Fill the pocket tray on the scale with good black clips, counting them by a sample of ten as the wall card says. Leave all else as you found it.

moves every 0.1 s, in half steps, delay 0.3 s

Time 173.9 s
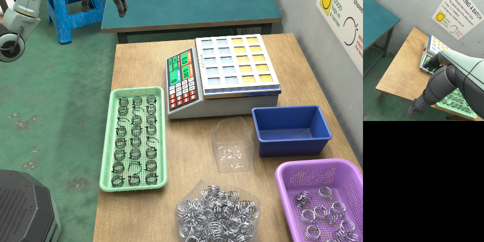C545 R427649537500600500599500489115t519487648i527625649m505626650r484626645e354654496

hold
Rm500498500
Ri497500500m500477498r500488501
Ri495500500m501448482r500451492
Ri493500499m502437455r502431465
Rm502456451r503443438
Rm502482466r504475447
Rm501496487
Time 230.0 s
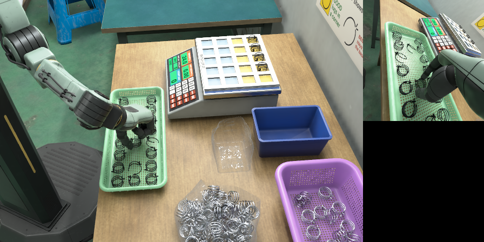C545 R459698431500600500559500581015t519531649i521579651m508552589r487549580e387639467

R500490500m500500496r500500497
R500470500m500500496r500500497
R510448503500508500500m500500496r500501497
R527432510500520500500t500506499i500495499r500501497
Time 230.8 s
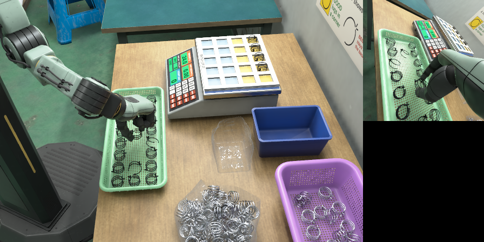C545 R462687432500600500565500576014t520532649i521578651m508553580r487550571e387639468

R577450529502536499500
R574452528502536499500
R571454528499536498500
R570454526499536498500
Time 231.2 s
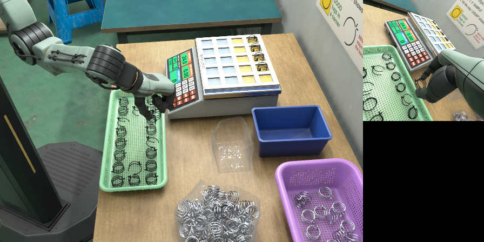C545 R478675439499600499583501556014t520532648i520578650m508553578r487551569e392638470

R571458528499536498500
R574464528499536498500
R577476529499536498500
R580490529499536498500
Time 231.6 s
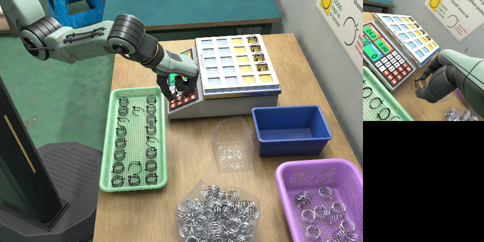C545 R494664445499600500595501531014t520532648i520578650m508553578r487551569e399636473

R584498531499536498500
R585500533499536498500
R585500533499536498500
R588500533499536498500
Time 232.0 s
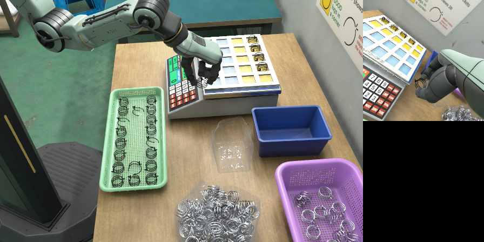C545 R511659451499600500600501504014t519532648i520578650m508553578r487551569e408632478

R588500533499536498500
R584502531498532497500
R578502530496528498500
R566506524497524500500
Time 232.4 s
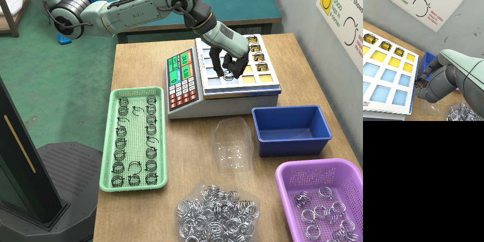C545 R530659459499600501597501476014t519532648i520578650m508553578r487551569e421624483

R556510519499520498500
R547514518499516498500
R540518515499510498500
R530522511
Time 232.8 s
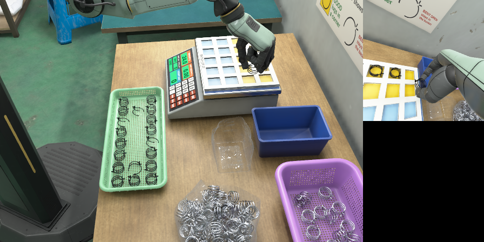C545 R548659465499600501589501455014t519532648i520578650m508553578r487551569e435610488

R513516505
hold
Rt501505499i501495499
Rt501503500i501496499m500500502r500500501
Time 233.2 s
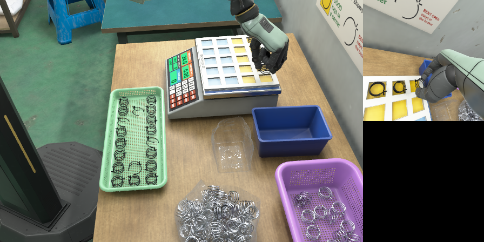C545 R557663469499600501585501448014t519532648i520578650m508553578r487551569e444596491

Rr500499502
Ri500496499m500499503r500499503
Rt500504499
R499500498
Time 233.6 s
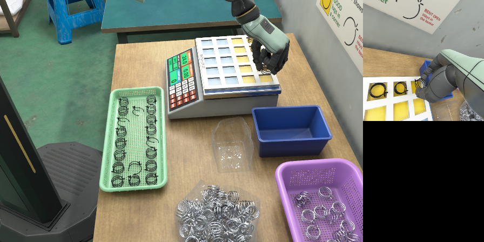C545 R557663469500600500585500448014t520532648i521578650m508553578r487551569e444596491

hold
hold
R500502500
R500510500500496500500
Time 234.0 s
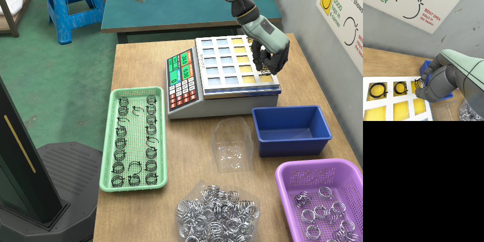C545 R557664469500600500586500448014t520532648i520578650m508552581r487550572e444597491

R500518500500494500500t500503500i500497500m500500501
R500518500t500501500i500499500
R500512500t500499500i500500499m500500499
R500506500m500500499
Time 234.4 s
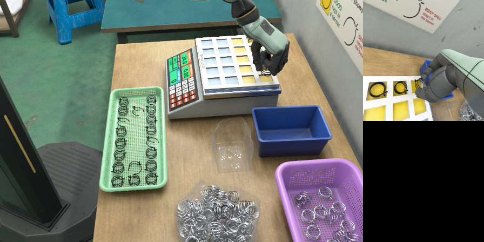C545 R557665469500600500587500450014t520532648i520578650m508552581r487550572e444596490

R500504500t500499500i500501500
R500500500t500499500
R500496500t500497500i499503500
R498496501t500498500i499503500m500500502r500500501
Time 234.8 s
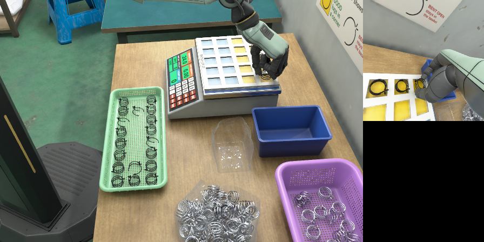C545 R557668469500600500587500451016t520530649i520579650m508552581r487550572e445595490

Rt500499500i500503500m500501504r500499504
Ri500502500m500501505r500499505
R500500500m500501504r500499505
hold
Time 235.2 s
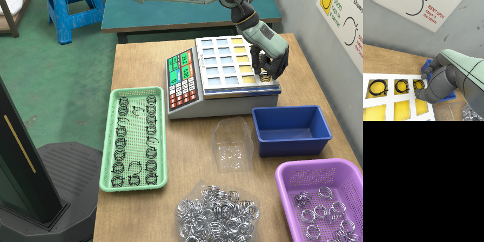C545 R557667469500600500587500450020t520528649i520582650m508552582r487550573e445596490

R500496500m500500503r500500502
R496480498
R489466495
R472468488m499500502
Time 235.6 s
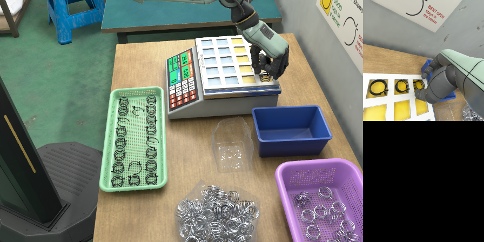C545 R557667469500600500587500450021t520528649i520584650m508553586r487548578e445595490

R458478483500502500500
R452486478500504500500m500500501
R443492475500506500500
R432498470500506503500
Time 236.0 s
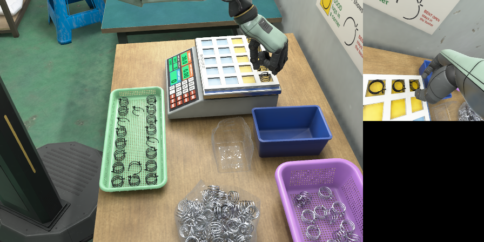C545 R553661467500600500587500450021t520528649i520584650m508553589r487548579e438606490

R424502466500508503500
R415502460501508502500
R405502457501510502500
R402500455500510503500
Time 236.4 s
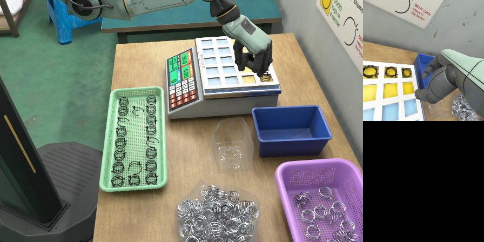C545 R542660462501600500585499447021t520528649i520584650m508553590r487548579e430616489

R403502456500510503500
R403502456500512503500
R402502455500512503500
R402504455501510502500
